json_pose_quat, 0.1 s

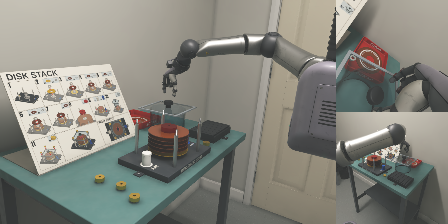R 618 -182 167, 0 1 -100, 92 -39 0, 36, tips 12 6 104, 13 72 106, 5 37 62, -8 34 55. Base. Camera 33 727 388, 52 -81 -27, -83 -55 5
{"arm": {"position": [0.618, -0.182, 0.167], "rotation": [0.003, -0.835, -0.551, -0.002], "gripper": 0.036, "thumb": [0.012, 0.006, 0.104], "index": [0.013, 0.072, 0.106], "middle": [0.005, 0.037, 0.062], "ring": [-0.008, 0.034, 0.055]}, "base": [0.000, 0.000, 0.000]}

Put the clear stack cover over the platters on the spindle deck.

{"arm": {"position": [0.622, -0.188, 0.154], "rotation": [0.004, -0.830, -0.558, -0.001], "thumb": [0.013, 0.006, 0.104], "index": [0.013, 0.073, 0.106]}}
